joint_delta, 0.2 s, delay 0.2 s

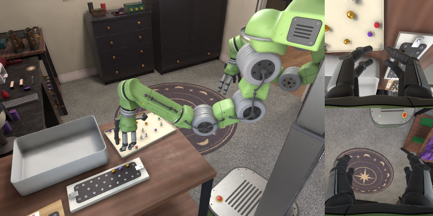R joints -11 -52 91 80 105 165 26, 362 -141 61, 0 0 -100, 0 100 0, 126, tips 18 -74 147, 18 74 147, -18 74 147, -18 -74 147. L joints 46 -1 54 71 114 144 63, 386 572 65, 4 26 -96, -99 17 1, 29, tips 19 22 147, 18 -23 147, -18 -23 147, -18 22 147. Torso joints 624. Base. Camera -209 836 705, 63 -51 -59, -65 -76 -4

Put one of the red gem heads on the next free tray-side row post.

R500500499501501500500500 L374533472485448530613501t500500500i500500500m500500500r500500500 B500500500
